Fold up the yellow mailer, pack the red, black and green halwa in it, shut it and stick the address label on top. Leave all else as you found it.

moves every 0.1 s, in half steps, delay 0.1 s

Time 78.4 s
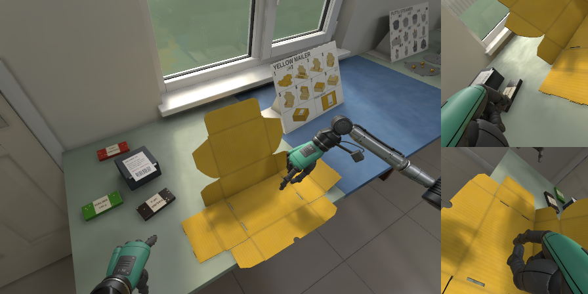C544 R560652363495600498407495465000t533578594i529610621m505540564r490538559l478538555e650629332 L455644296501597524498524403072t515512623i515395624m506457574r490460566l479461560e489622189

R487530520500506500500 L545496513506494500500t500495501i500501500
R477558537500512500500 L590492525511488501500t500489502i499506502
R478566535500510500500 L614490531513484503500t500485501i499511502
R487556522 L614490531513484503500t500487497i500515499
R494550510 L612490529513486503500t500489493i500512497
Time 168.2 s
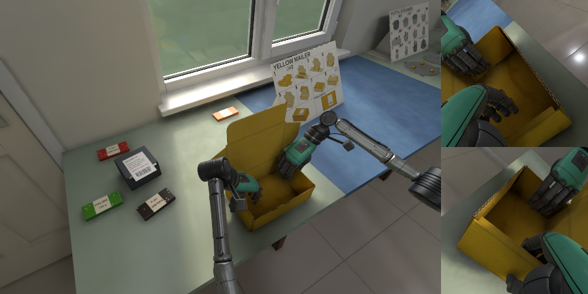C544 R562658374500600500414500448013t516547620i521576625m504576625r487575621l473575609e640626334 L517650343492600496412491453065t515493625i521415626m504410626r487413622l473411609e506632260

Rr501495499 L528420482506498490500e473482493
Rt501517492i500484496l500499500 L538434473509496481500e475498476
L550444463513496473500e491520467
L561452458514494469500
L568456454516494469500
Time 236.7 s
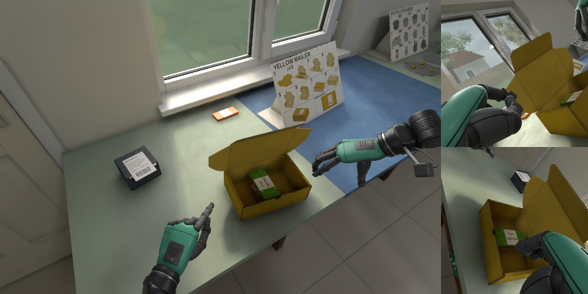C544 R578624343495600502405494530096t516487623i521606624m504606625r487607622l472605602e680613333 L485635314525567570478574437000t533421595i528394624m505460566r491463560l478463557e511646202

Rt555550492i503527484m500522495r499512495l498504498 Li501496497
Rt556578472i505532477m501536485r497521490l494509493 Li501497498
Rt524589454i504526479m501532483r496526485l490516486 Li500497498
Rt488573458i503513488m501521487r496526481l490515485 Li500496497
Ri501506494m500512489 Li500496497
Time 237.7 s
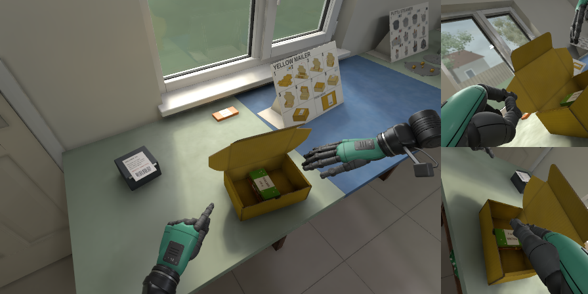C544 R578624343495600502405494530005t555595585i528632609m504599626r483612618l462609598e680613333 L485635314525567570478574437000t533422595i528394624m505460564r490462559l478463554e511646202

Rt482487506r509447441l513441453 Li500496497
Rt489493502i499488505r503488461l508479456 Li501496497
Rt497497500m500501492r499500485l503500480 Li501496497
Rt499498502r499501494l501501494 Li501496497
Rt500498500 Li500496497 B501504496
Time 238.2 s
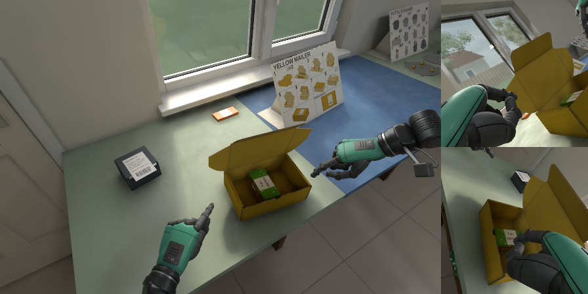C544 R578624343495600502405494530000t533580594i529610621m505540565r490537562l478537556e680613333 L485635314525567570478574437000t533422595i528394624m505460564r490462559l478463554e511646202

Li500496497 B502515485
Li500496497 B505531470
Li501496497 B507544458
Li501496497 B509550452
Li501496497 B509549452
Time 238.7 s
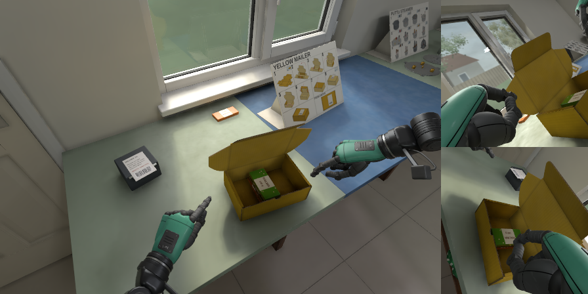C544 R575624342495600502408494538000t533578594i528610621m505541564r490537559l478537555e675613320 L480635321531567567472574439000t533422595i528394624m505460564r490462559l478463554e492646208

R502500501 Li500497497 B507541459
B504528472
R506498500500500500500 Li500503500
Li500498499
R506500500
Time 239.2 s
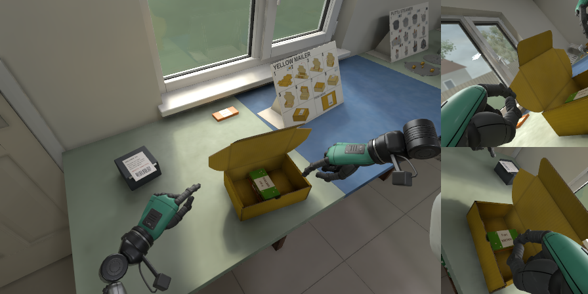C544 R571623341496600503412495548000t533578594i528610621m505541564r490537559l478537555e670613312 L475635330538567564466574442000t533422595i528393622m505460564r490462559l478463554e479646215

hold
hold
hold
hold
hold
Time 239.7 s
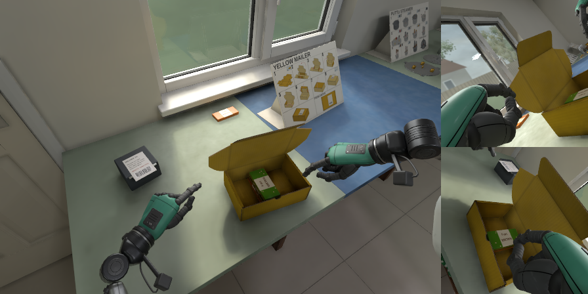C544 R571624341496600503412495548000t533578594i528610621m505541564r490537559l478537555e669613311 L475635330538567564466574442000t533422595i528390621m505460564r490462559l478463554e479646215

R470528519500500494500 L488502532502506499500
R438556540500500485500 L474508563505512496500
R422568555500500479500 L465510582507514494500
R423562560502502479500 L468510581505514496500
R427554566506502478500 L480506578506512498500
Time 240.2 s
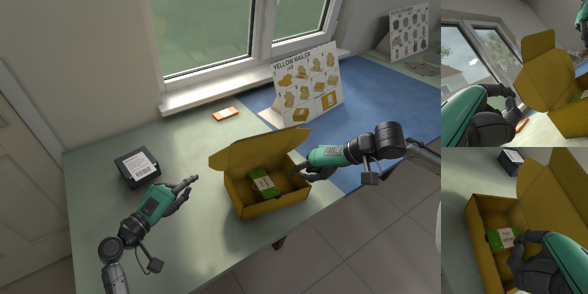C544 R560634349506600502412504548000t533578594i528610621m505541564r490537559l478537555e652617319 L471636343545564563464577448000t533422595i528390621m505460564r490462559l478463554e474644233

R432548569509500479500 L493502574506508498500
R443548563509500481500 L515504569
R456548551508500485500 L535504561500500500500
R477548529 L557504549
R493542512504496499500 L566502530
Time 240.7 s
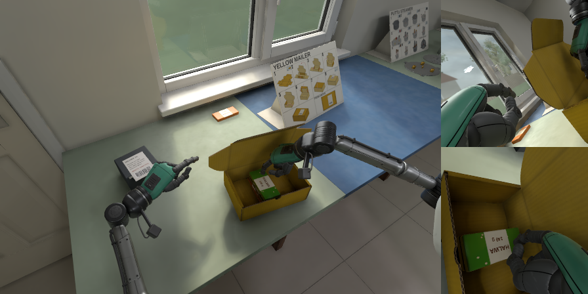C544 R545647364523597507414517549000t533578594i528610621m505541564r490537559l478537555e633616324 L474638361550562561461579452000t533422595i528390621m505460564r490462559l478463554e476642250

R501526510498484501500 L551504490
R506520515495474495500 L527508455e504520445
R504518513494480493500i502499501 L518512443
L527512447500498500500
L544510457500498500500i501500500
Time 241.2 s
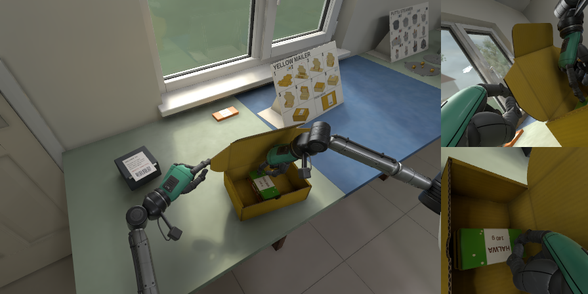C544 R545649367519598509408514537000t533578594i527610621m505541564r490537559l478537555e634616323 L484639354548562562462579452000t533422595i527390621m505460564r490462559l478463554e479647238

Ri503500500 L556508468500498500500i502501500
L560506486499496498500i503501500
L563504497500490500500
Ri504500500l501501500 L562502508500480500500i504501500
L559498517500472500500i503500500
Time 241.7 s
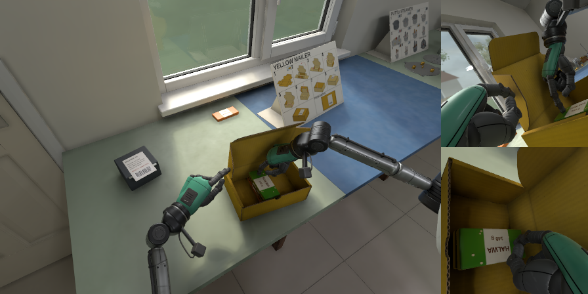C544 R545649367519598510408514537000t533578594i528609622m505541564r490537559l478537555e634616323 L499640349544562565466579449000t533422595i528391621m505460564r490462559l478463554e485652227

R502518501 L551496526500466500500
L544496533501464502500
Ri503500500 L538496539502464501500
L529494546502466501500
Rl500499500 L515496554500474500500i500499500
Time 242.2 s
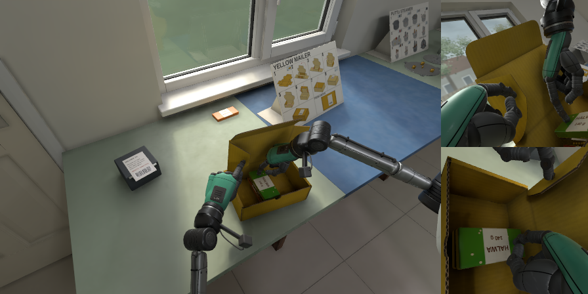C544 R545649367519598509408514537000t533578594i529610621m505541564r490537559l478538555e634616324 L510639356522561576482579441000t533422595i530391622m505460564r490462559l478463554e496657228

L503498557500484500500i500498500
L497500540i500498499
hold
Li500497499
Li499498499
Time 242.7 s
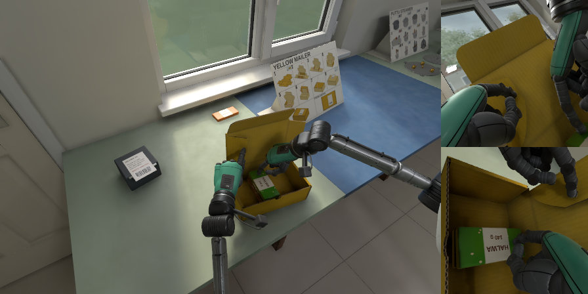C544 R545649367519598509408514537000t533578594i529610621m505541564r490537559l478537555e634616324 L511638365515561578488579440000t533422595i530391621m505460564r490462559l478463554e503659236

hold
Ri502499500 L497502497
L492504465498512501500i498499500
R503512495i501499501 L486506435498526501500i498500500
R511488480498512494500 L474508437498534499500
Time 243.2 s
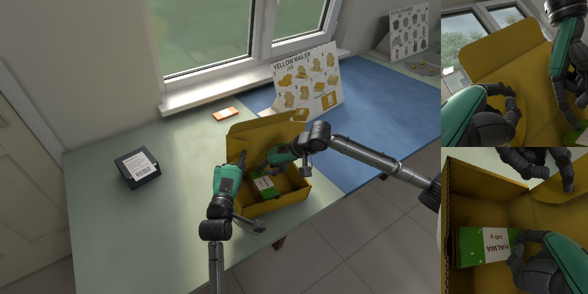C544 R546649367519598509408514537000t533578594i529611621m505541564r490537559l478537555e634616324 L510639358521562576482579441000t533422595i529388621m505460564r490462559l478463554e493656228

R522462461500522500500e529488500 L464506458498536499500i499501501
R536444451498520509500i500498500 L454502475498536499500
R546446442495512514500i499500500 L448496483500534500500i500501501
R553456438492506517500 L437496488502532499500
R554464440493500519500 L429494490500526500500i501501500
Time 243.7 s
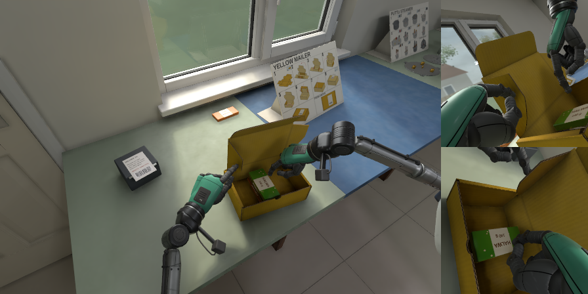C544 R555638354511599505413507548000t533578594i530610622m505541564r490537559l478537555e648616321 L499640350542562566466579448000t533422595i528390622m505460564r490462559l478463554e477646227

R559478465498496523500i499500500 L446488471489516507500
R562490493505492528500 L474480451478508517500
R567496509508490531500 L491476438470504521500e435432452
R568498513508488531500 L498476438470504521500e439426452
R566500515510488530500 L502478446473504522500
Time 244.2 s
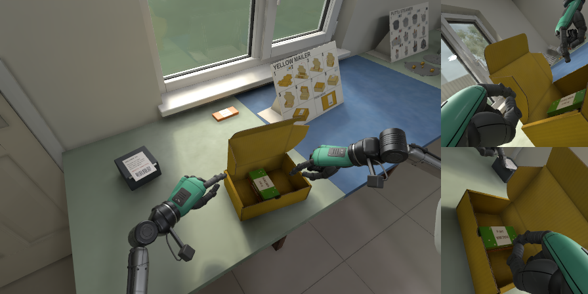C544 R570635352486599509411483542000t533578594i529610622m505541564r490537559l478537555e672618307 L491636338539577550452563439000t533422595i529390622m505460564r490462559l478463554e465634220

R562500516510490530500 L508482454473502522500
R561502517509490533500 L523488469472498520500
R562502520509490533500 L537490484470494521500
R560506529510488530500 L549494499470494521500
R556508537510488528500 L555496506472492518500
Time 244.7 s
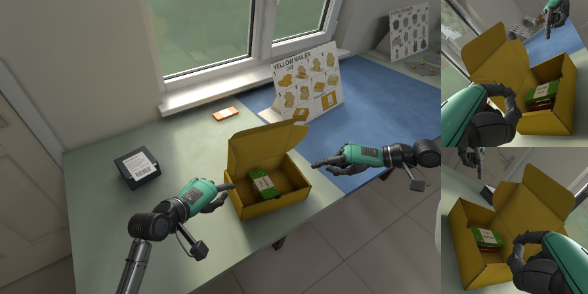C544 R584635357458589515416455530000t533578594i529610622m505541564r490537559l478537555e689612290 L497633330522593528444536425000t533422595i529390622m505460564r490462559l478463554e453614220

R553510541508488531500 L555500506472490518500e485474564
R551510544508488531500 L556500507474490518500e506524581
R550512544508486531500 L558498509474490518500
R545512542508488529500 L557498509476492519500
R528508526505492519500 L535498507485496512500
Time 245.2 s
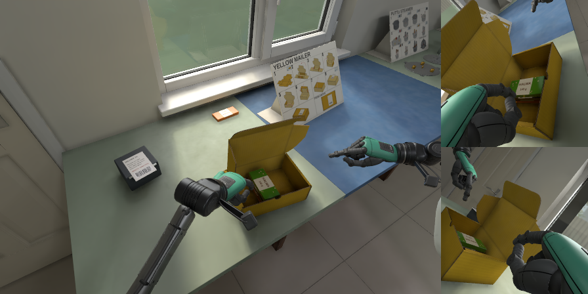C544 R597637368433573516429432517000t533578594i529610622m505541564r490537559l478537555e685624286 L511633331504600506447507415000t533422595i529390622m505460564r490462559l478463554e454616241

R510502508 L513498503
L501498498498500501500
L499498496500500500500
hold
hold
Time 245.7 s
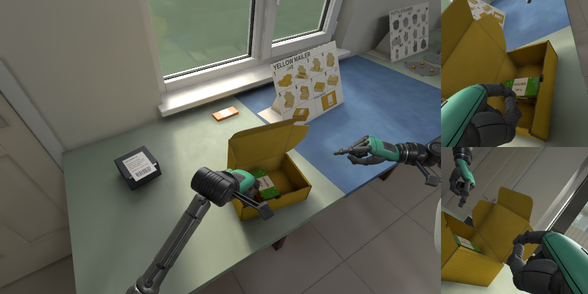C544 R598637369431571516431429516000t533578594i529610622m505541564r490537559l478537555e683626286 L513633331502600503447503415000t533422595i529390622m505460564r490462559l478463554e455617244

hold
R498500501
L498500501
hold
hold
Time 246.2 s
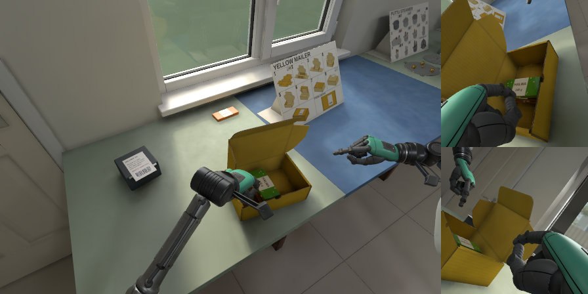C544 R598637370431571515431429516000t533578594i529610622m505541564r490537559l478537555e683626286 L513633332502600503447503415000t533422595i529390622m505460564r490462559l478463554e455617244

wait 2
Re482526497
R498498501e467546494
Re461552492
Re459548495
R500500508e455542502 L507502502499498502500
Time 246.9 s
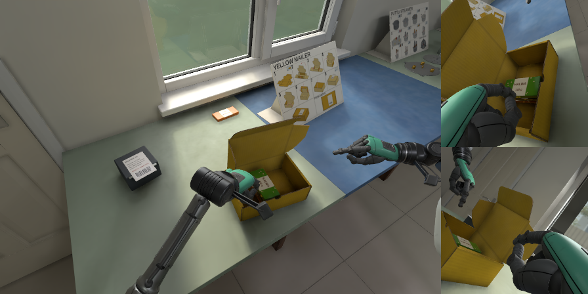C544 R597637370431571516431429516000t533578594i529610622m505541564r490537559l478537555e676636285 L513633332502600503447503415000t533422595i529390622m505460564r490462559l478463554e455617244

R495502541501500504500e448526529 L534508518496486507500
R489502574503500510500e443508557 L558514538493476512500
R488506591503500512500 L560522558492478517500
R488506592503500512500 L547528572491484521500
R481502588503500510500 L527534582494492522500
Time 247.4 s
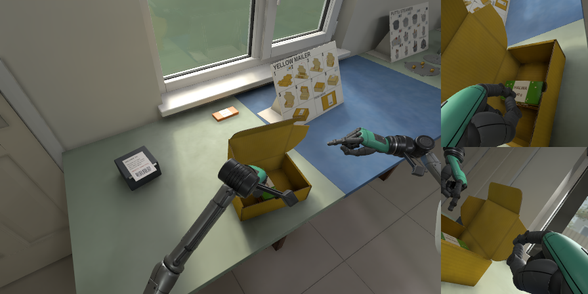C544 R595638385426566516436424514000t533578594i529610622m505541564r490537559l478537555e661638299 L523637340492600497459494409000t533422595i529390622m505460564r490462559l478463554e466622264

R469500577502502508500 L513540584495498520500
R449500557 L503546572496500516500
R433502535502502501500 L500546554497500513500
R421502507 L500544529
R427502483 L499538511501504502500
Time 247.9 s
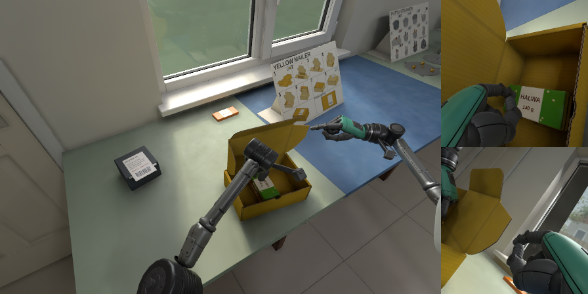C544 R583638400423561517440421513000t533578594i529610622m505541564r490537559l478537555e646634310 L525648358477597491463483409000t533422595i529390622m505460564r490462559l478463554e476622277

R467504461e514528469 L491524505498516499500
R509508450500502500500 L486522508491526498500
R524512444i500501499 L488520508490520501500
R514512438498502501500 Li502500500
R495510437500502500500 L496520499493502504500i502500500
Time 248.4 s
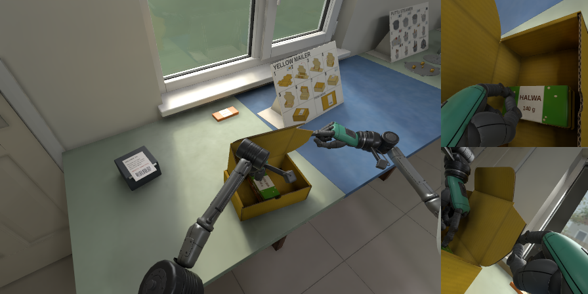C544 R579639388423562518440421514000t533578594i528610621m505541564r490537559l478537555e654642299 L523649360479598495451485414000t533422595i527390621m505460564r490462559l478463554e475622275

R477506440501502502500i502499500
R461504450501504502500 L498518501i503500500l500500501
R452504459500510500500i503500500
R444500470499520498500i503500500
R444498478500530500500i503500500e512510470
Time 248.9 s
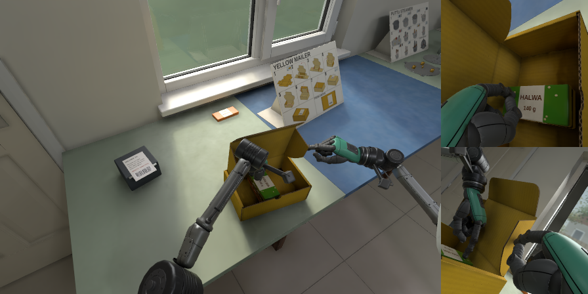C544 R571641375425562524441421519000t533578594i528610621m505541564r490537559l478537555e657648287 L523649360479598496451486414000t533422595i528390621m505460564r490462559l478463555e475622276

R443496489500534500500e511504480
R443496497500536500500i502501500 Li502501500
R444494507502536499500
R448494516502532501500
R455494531502524501500 Li502502501
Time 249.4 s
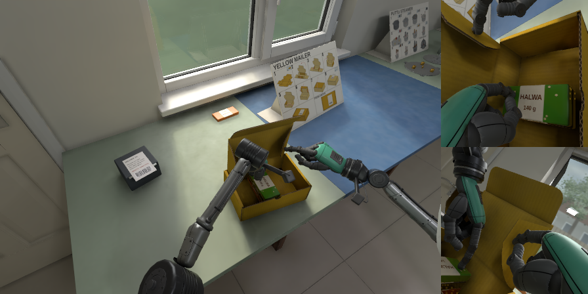C544 R557639373436562545449421536000t533578594i530609622m505541564r490537559l478537555e652652284 L523649360479598495451485414000t533422595i529389621m505460564r490462559l478463555e475622276

R464498543502516499500i500502499
R478500533
Li502503501
Ri499502499
Li502503501
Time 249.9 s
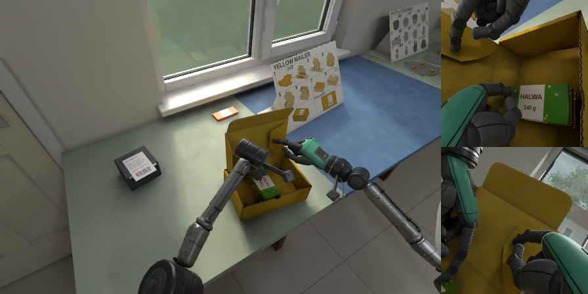C544 R552638380440561552453421539000t533578594i530610621m505541564r490537559l478537555e643654285 L523649360479598495451485414000t533422595i529389621m505460564r490462559l478463555e475622276

Ri498502500
R505502496498498501500 Li501504502
R530504475498486501500
R553508459498474499500 L498514492493498504500i501505502
R558508470499470498500i499502499e613440519 L502494479495490504500i500505502
R550506493498472499500e564458515 L504470464498482501500
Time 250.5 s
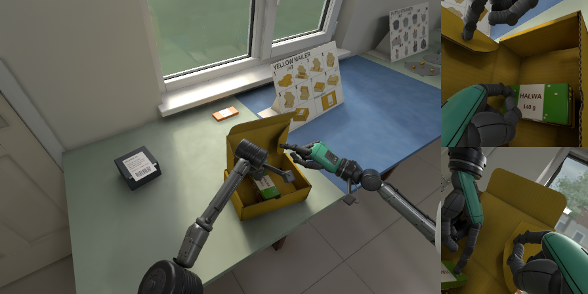C544 R560640373434562542448421532000t533578594i528612621m505541564r490537559l478537555e661646287 L524649359479598494453485413000t533422595i530390621m505460564r490462559l478463555e474622275

R543504507498470501500i500501499e520480513 L502452448503480495500
R545500513500468500500i500499500 L498448434506486490500i499499499
R552496525500468500500i500497501 L499452421506494486500i499497499
R560498537498470501500 L498460416505498482500
R565480517496484495500 L485472430509506479500e449492421
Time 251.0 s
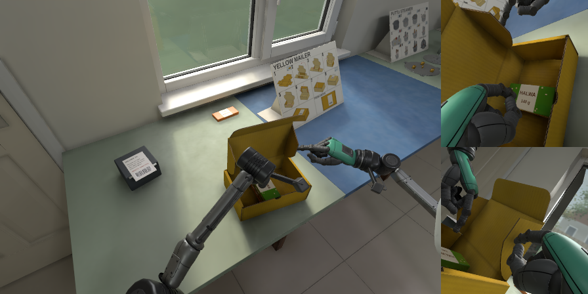C544 R572640377425562523441421517000t533578594i528611621m505541564r490537559l478537555e661643292 L524637341490599498462494408000t533422595i529390622m505460564r490462559l478463555e466622264

R564452476493504483500i501499500 L464484454515518479500
R554426448491518474500 L450488468521524480500
R542416441490522472500e615396479 L446488471523526479500
R525410448491522474500 L444490476523526479500
R509404458489524476500 L441492483523526479500
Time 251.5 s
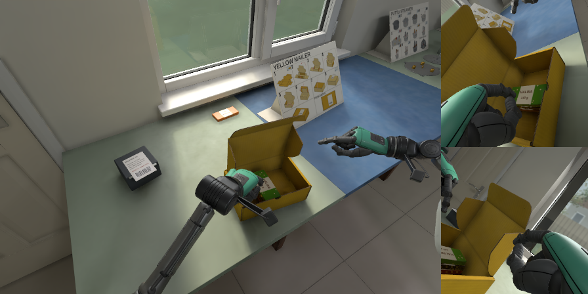C544 R586623367442577526429437531000t533578594i529610621m505541564r490537559l478537555e685622289 L513633333509598516446519418000t533422595i529390622m505460564r490462559l478463555e453615237

R491402467486526479500 L433490489525524479500
R476402471486526481500 L426488493527520476500
R457414472487526483500 L418484502526516474500e506502453
R438428471486528485500 L411484510526514474500
R419448470486528485500 L410486521526514474500
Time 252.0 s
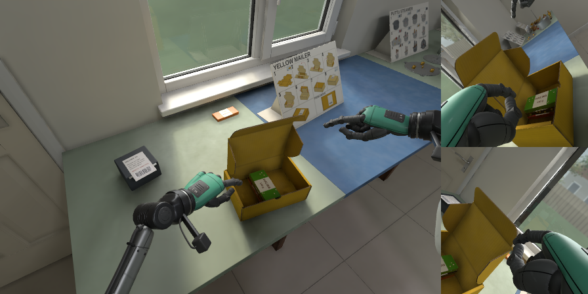C544 R579601359463589527429454554000t533578594i529610621m505541564r490537559l478537555e681610302 L494629333533588535440548436000t533422595i529390622m505460564r490462559l478463555e452611220

R404464468486526487500 L416486535524514475500
R395474465488526487500 L432486556521512478500
R393480465488526487500 L450486576518508481500
R393480465486526487500 L471488591515506486500
R392482463487524489500 L491492602511506489500
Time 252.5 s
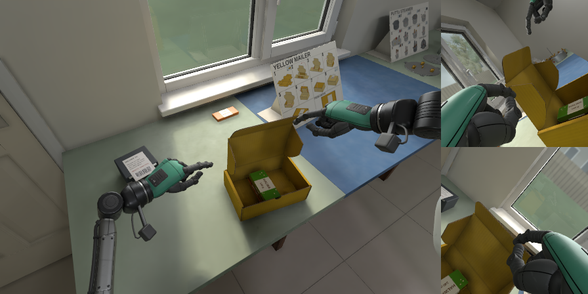C544 R553594350481596522440470574000t533578594i529610621m505541564r490537559l478537555e648604325 L479625349552572546446570452000t533422595i529390622m505460564r490462559l478463555e459626239

R419486470492518492500 L517500599508506492500
R463494485496510495500 L543506590505508495500
L568514573503510497500e536498577
L586518557502514499500
L572516534500512500500
